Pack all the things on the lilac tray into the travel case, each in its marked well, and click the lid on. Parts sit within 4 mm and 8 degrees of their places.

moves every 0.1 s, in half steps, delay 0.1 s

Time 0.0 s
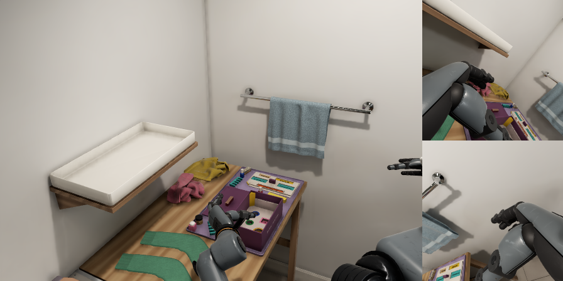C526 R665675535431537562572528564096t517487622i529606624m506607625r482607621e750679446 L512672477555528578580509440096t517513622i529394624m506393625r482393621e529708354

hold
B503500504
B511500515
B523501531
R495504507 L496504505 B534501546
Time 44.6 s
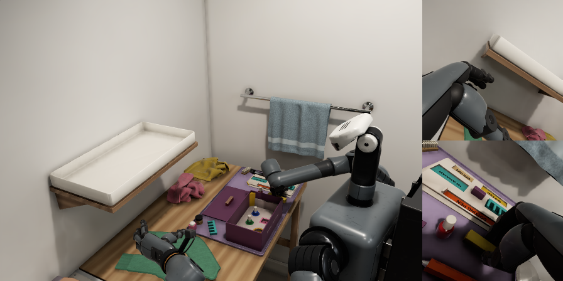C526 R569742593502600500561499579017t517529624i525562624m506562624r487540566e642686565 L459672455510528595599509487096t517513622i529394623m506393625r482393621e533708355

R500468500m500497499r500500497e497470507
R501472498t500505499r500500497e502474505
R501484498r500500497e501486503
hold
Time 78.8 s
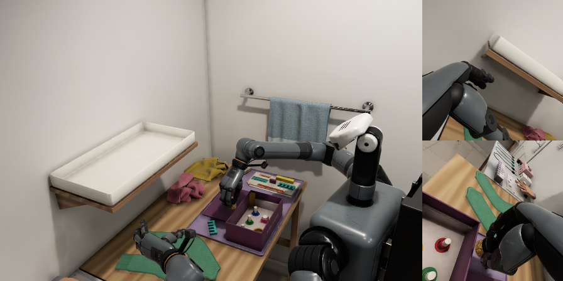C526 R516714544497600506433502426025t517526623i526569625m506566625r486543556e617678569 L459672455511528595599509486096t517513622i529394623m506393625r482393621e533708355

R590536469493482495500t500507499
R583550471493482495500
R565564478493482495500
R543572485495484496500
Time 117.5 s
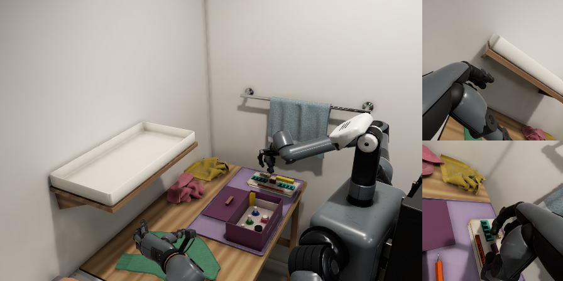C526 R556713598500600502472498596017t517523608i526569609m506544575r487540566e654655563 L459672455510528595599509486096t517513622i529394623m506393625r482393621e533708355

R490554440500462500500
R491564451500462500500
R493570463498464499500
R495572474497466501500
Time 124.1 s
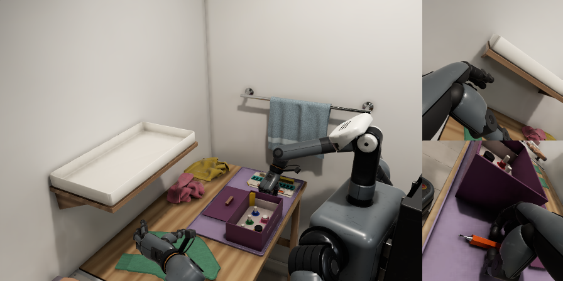C526 R560748590504600503423505436007t517530607i525563609m506544575r487540567e646665567 L459672455510528595599509487096t517513622i529394623m506393625r482393621e533708355

Ri500495500
Rt500502500i500495500
Rt500502500i500495500
Rt500500499i500499499r500500499
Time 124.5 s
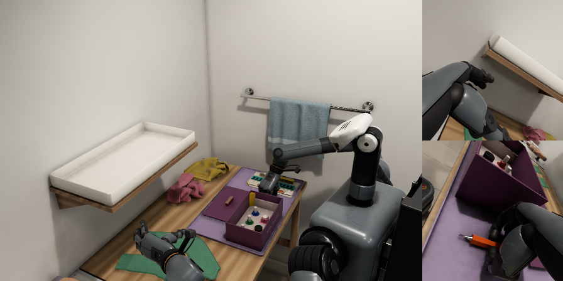C526 R560748589504600503423505436001t517533608i525557609m506544575r487540567e646665567 L459672455510528595599509487096t517513622i529394623m506393625r482393621e533708355

R500498500t501502498i500498498m500500497r500500497
R500486500
R500472500t501504499i500496499m500500497r500500497
R500468500t500504499m500500497r500500497
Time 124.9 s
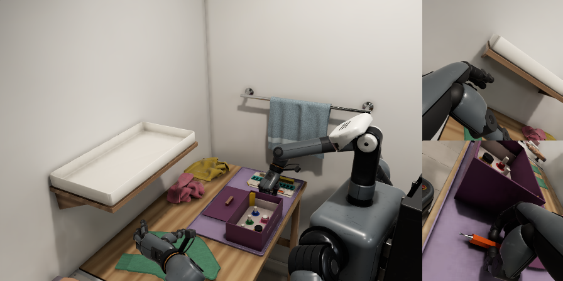C526 R560746589504600503423505436001t518532607i525557609m506544572r487540564e646664567 L459672455510528595599509487096t517513622i529394623m506393625r482393621e533708355

R500470500m500500497r500500497e503480497
R500482500i500496498m500500497r500500497
R500494500
Rm500500498r500501498
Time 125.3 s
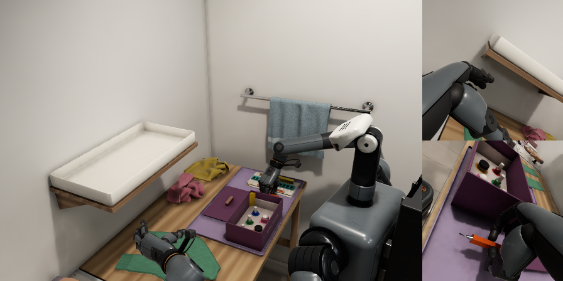C526 R560741589504600503423505436001t517533608i525556610m506544569r487540561e647661567 L459672455510528595599509487096t517513622i529394623m506393625r482393621e533708355

hold
R501498503
R502484512505500498500
R505472526510498497500
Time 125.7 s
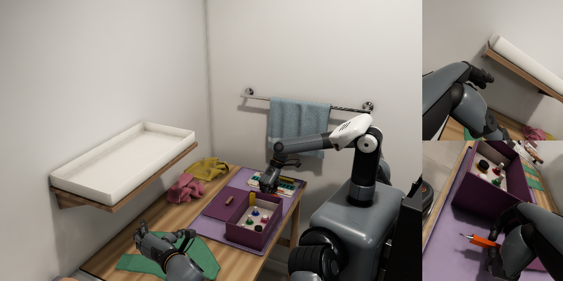C526 R561741590505600503423506436001t517533608i525556610m506544568r487541560e647661567 L459672455510528595599509487096t517513622i529394623m506393625r482393621e533708355

R512476552515498495500
R517492576519496495500
R518510585520496493500
R516522578520498493500
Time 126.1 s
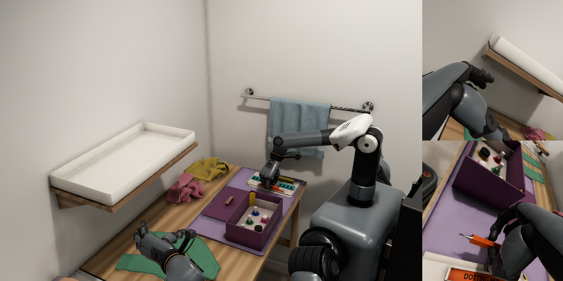C526 R564737603508598516425516436001t517533608i525556610m506544568r487541559e646660567 L459672454510528595599509487096t517513622i529394623m506393625r482393621e533708355

R513528553517498496500
R507528526512498498500
R503518510
R501506503503500499500
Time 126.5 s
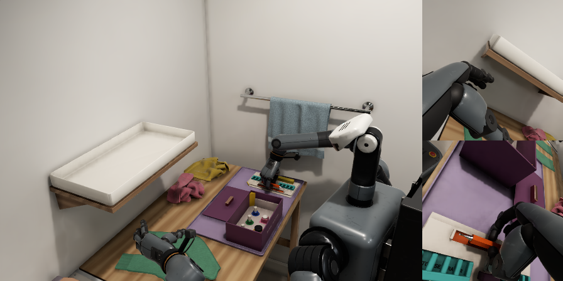C526 R566743613511596525427525437001t517533608i525556610m506544568r487541559e642663568 L459672455510528595599509487096t517513622i529394623m506393625r482393621e533708355

hold
R500500500
hold
R499504497
R499510497499502502500
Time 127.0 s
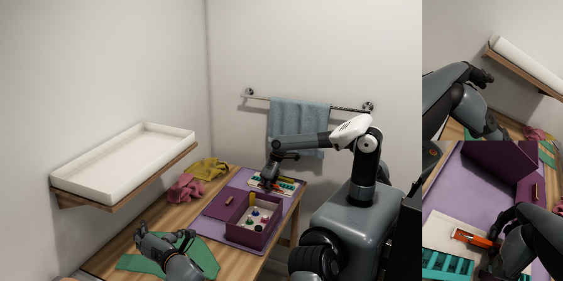C526 R566743614511596526427526437001t517533608i525556610m506544568r487541559e642663568 L459672455510528595599509487096t517513622i529394623m506393625r482393621e533708355

R499512497
R501510498
R503508497
R505504498
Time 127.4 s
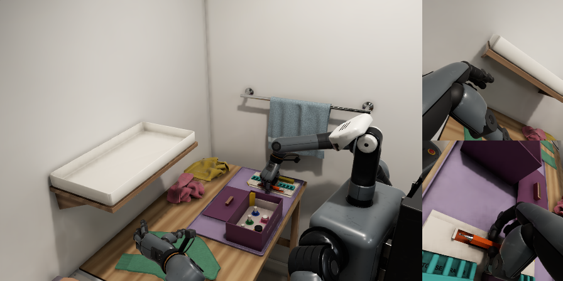C526 R566746613511596526426525438001t517533608i525556610m506544568r487541559e642664568 L459672455510528595599509487096t517513622i529394623m506393625r482393621e533708355

R503502499499500497500
R500502500496500494500
R497502501496500494500
R499502502
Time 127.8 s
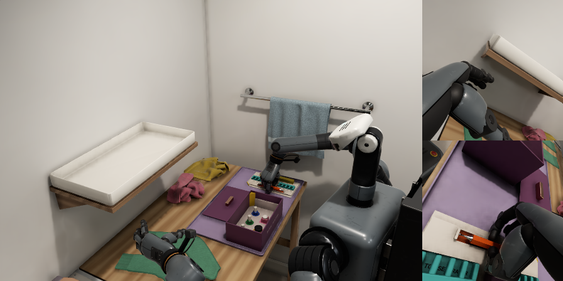C526 R567746613513596524427526437001t517533608i525556610m506544568r487541559e641665568 L459672455510528595599509487096t517513622i529394623m506393625r482393621e533708355

hold
hold
Rt501502499i500497498
Rt500501500i500499499
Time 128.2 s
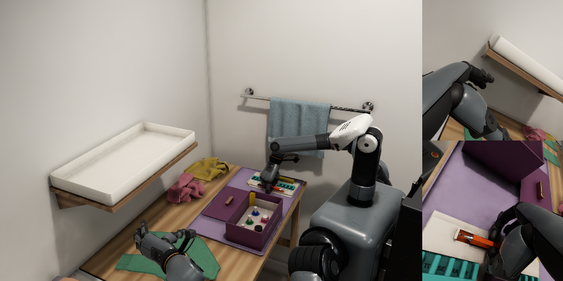C526 R567746613514596523427526437001t517533608i525556610m506544568r487541559e641665568 L459672455510528595599509487096t517513622i529394623m506393625r482393621e533708355

Rt500499500i500501500
Rt500499500i500502500
Rt500498500i500503500
Rt500497500i500503500
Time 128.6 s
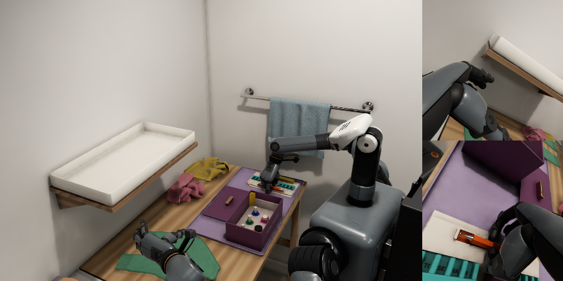C526 R567746613514596523427526437002t517532608i525557609m506544568r487541559e641665568 L459672455510528595599509487096t517513622i529394623m506393625r482393621e533708355

Rt500496500i501506500m500500502r500500501
Rt500498500m500500504r500499504
Ri500503500m500500505r500499505
Rt500501500m500500505r500499505
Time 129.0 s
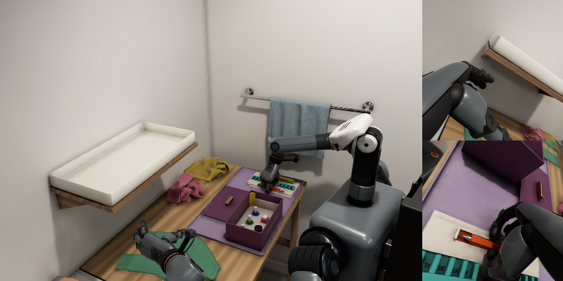C526 R567747613514596524427526437008t517528608i525563609m506544570r487541562e641665568 L459672455510528595599509487096t517513622i529394623m506393625r482393621e533708355

R500498500
R500486500500504500500m500500502r500500502
R500470500499510502500e510482497
R500454500500516504500r500500501e517470494
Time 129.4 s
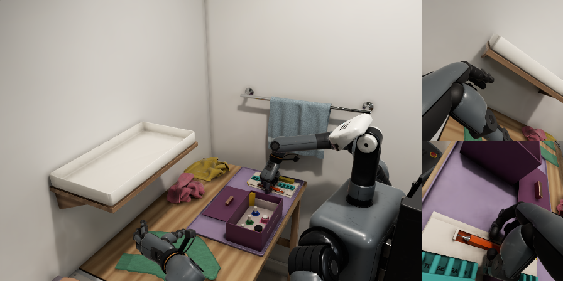C526 R566745613514596523425526439008t517529608i525563609m506544574r487540566e641665568 L459672455510528595599509487096t517513622i529394623m506393625r482393621e533708355

R500446500500522506500
R501452503500522506500
R501466507501520507500
R501492507500516504500
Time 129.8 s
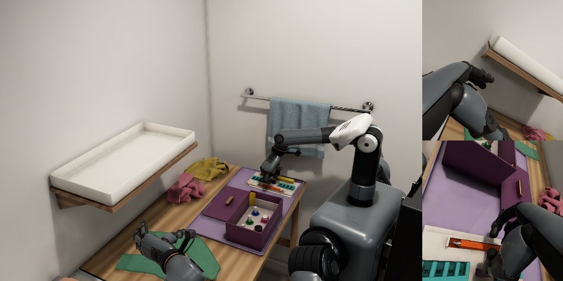C526 R566734614513597522416522451008t517529608i525563609m506544574r487540566e645659567 L459672454510528595599509487096t517513622i529394623m506393625r482393621e533708355

R501512503499512502500
R500514500
hold
hold
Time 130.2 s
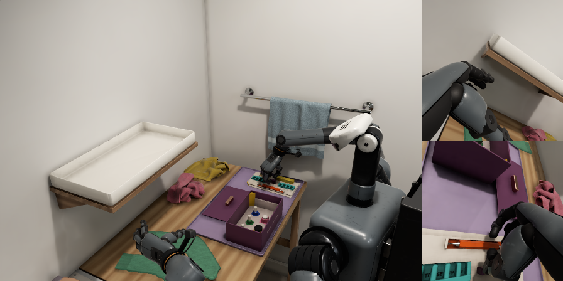C526 R567735614513597521412521457008t517529608i525563609m506544574r487540566e647658566 L459672455510528595599509487096t517513622i529394623m506393625r482393621e533708355

hold
Rt500499501i500501502m500500501
Rt500493508i501510510m500501512
Rt499479515i502526516m500515535
Rt500468514i503536512m500537546
Rt500466507i503531504m500558537
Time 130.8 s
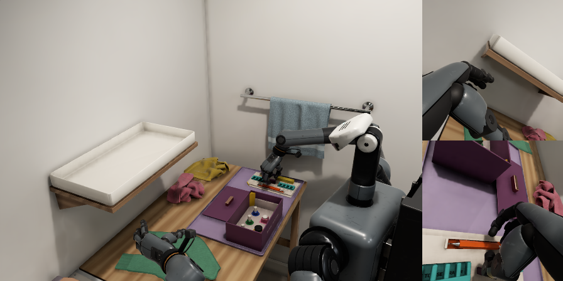C526 R567735614513597521412521457020t517522615i526574620m506545588r487540566e647658566 L459672455510528595599509487096t517513622i529394623m506393625r482393621e533708355

Ri502516499m500544518
Ri501507498m500531503
Rt500496499m500513499
Rt500498499
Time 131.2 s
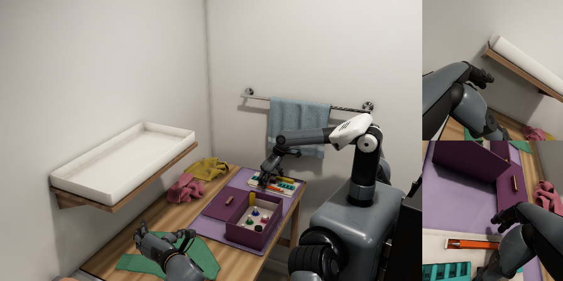C526 R567735614513597521412521457096t517489623i529604624m506599625r487540566e647658566 L459672455510528595599509487096t517513622i529394623m506393625r482393621e533708355

hold
R500492500501502503500t500505501i500496500m500494500
R500476500501506503500t500510501i499490500m500488500
R500468500501514503500t500515502i499490500m500488500
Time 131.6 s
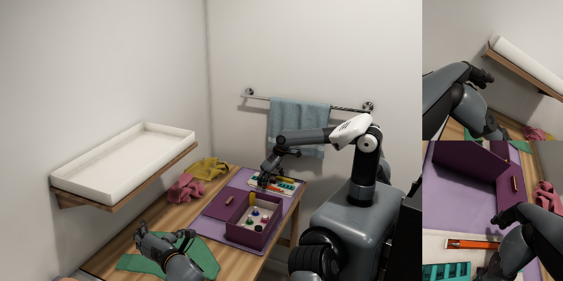C526 R566735614513597521412521458096t517488622i529602625m506606624r487540566e648658566 L459672455510528595599509487096t517513622i529394623m506393625r482393621e533708355

R500474500500524506500t500515501i499493499m500488500
R502482501501532509500t500513500i499493499m500488500
R502484501501536509500t500512500i499490500m500488500
R502484501501536509500t500512500i499489500m500488500
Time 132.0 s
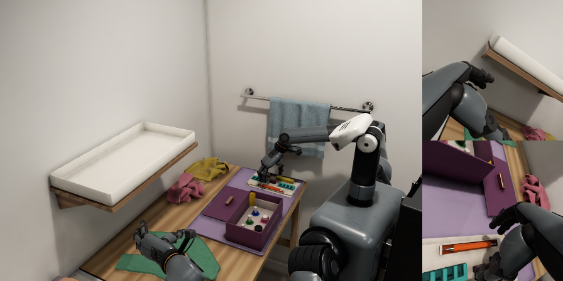C526 R566729614512597520405517474068t517505624i528591625m506590625r487540566e652655564 L459672455510528595599509487096t517513622i529394623m506393625r482393621e533708355

R501482503501536509500t500511500i499489500m500488500
R501482503501536509500t500510500i499489500m500488500
R503482503501536509500t500509500i499488500m500488500
R503484503499536508500t500509500i499494500m500495500
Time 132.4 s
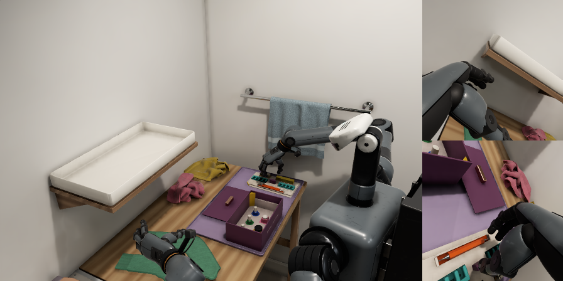C526 R567725615511598518401511501041t517518624i526577625m506575625r487540566e657652561 L459672455510528595599509487096t517513622i529394623m506393625r482393621e533708355

R500484504499536508500t500502500i499494500m500495500
R500484506500536506500t500503500i500496500
R501484507500536506500t500501499i500496499
R503484508501536509500t501505499i500496499m500497499r500500497
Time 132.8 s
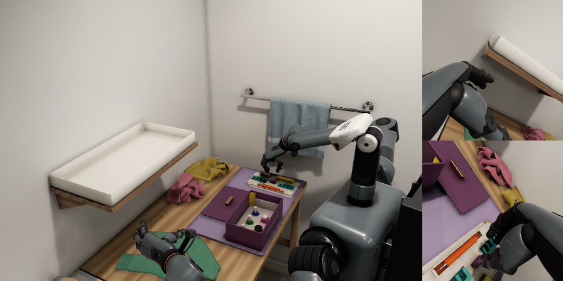C526 R567722616510598515404506528027t517525624i525568625m506567625r487540566e660651559 L459672455510528595599509487096t517513622i529394623m506393625r482393621e533708355

R503484508501536509500t500501500i500499500m500499500r500500501
R503486510500536506500t500503500i500498500m500498500r500500499
R503490514500538506500t500499500i500501500m500501500r500500502
R503494514500538506500i500501500m500501500
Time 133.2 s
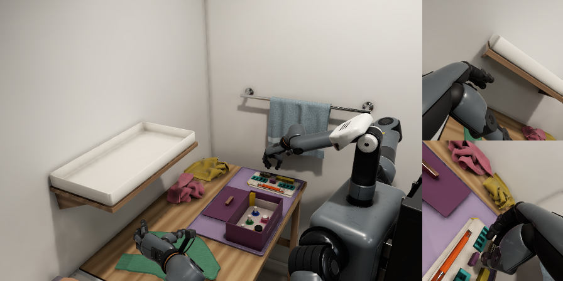C526 R568718618508599513415500553021t517527623i525565625m506565624r487540566e662650558 L459672455510528595599509487096t517513622i529394623m506393625r482393621e533708355

R505500515498536506500t500499500
R505504515498536506500
R503510514500536506500
R502512512500536504500
